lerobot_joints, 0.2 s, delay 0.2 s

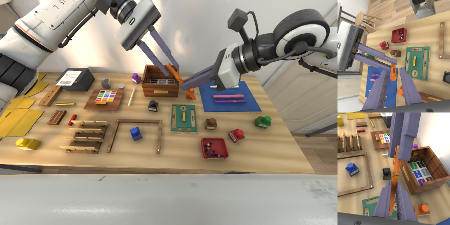R joints 86 57 -77 125 -88 54 4, 441 -58 182, 30 64 -70, 91 -42 0, 12. L joints 85 24 -63 75 -61 92 -117, 465 -5 231, -30 -64 -71, -22 77 -60, 29. Torso joints 296. Base. Head 0 56. Camera 141 0 453, 56 0 -83, 0 -100 0
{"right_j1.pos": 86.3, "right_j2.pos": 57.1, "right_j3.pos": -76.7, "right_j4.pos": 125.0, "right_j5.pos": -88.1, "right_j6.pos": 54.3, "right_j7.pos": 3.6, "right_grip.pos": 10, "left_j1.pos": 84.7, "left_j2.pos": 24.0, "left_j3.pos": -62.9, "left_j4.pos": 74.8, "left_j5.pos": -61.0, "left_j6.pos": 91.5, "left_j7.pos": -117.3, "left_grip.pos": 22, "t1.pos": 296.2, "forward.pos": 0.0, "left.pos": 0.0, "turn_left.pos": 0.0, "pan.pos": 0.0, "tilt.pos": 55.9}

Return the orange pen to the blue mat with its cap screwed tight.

{"right_j1.pos": 86.6, "right_j2.pos": 57.1, "right_j3.pos": -76.5, "right_j4.pos": 124.9, "right_j5.pos": -87.8, "right_j6.pos": 54.6, "right_j7.pos": 3.6, "right_grip.pos": 0, "left_j1.pos": 90.2, "left_j2.pos": 25.5, "left_j3.pos": -71.4, "left_j4.pos": 74.3, "left_j5.pos": -54.6, "left_j6.pos": 87.8, "left_j7.pos": -69.4, "left_grip.pos": 22, "t1.pos": 293.6, "forward.pos": 0.0, "left.pos": 0.0, "turn_left.pos": 0.0, "pan.pos": -0.1, "tilt.pos": 55.9}
